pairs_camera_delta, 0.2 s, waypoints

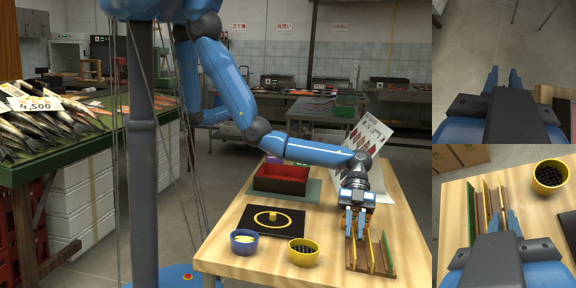R 368 242 989, -24 85 -47, -95 -11 30, 20. L 176 -76 2077, 20 50 84, 95 10 -29, 27. Base. Camera 1345, 2 -97 -25

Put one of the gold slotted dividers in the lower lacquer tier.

R: position x=+0 y=+0 z=+0 rotation rx=+0.0 ry=+0.0 rz=+0.0 grip=-20 | L: position x=+0 y=+0 z=+0 | base forward=+0 left=+0 turn_left=+0.0
